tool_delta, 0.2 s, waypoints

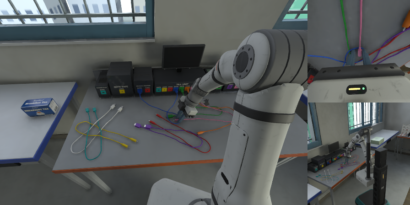R 140 586 446, -33 94 -6, 21 1 -98, 20. Base. Head 17 46. Camera 604, 0 72 70, 100 0 0

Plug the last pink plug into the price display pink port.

R501501502500500500505 B500500500
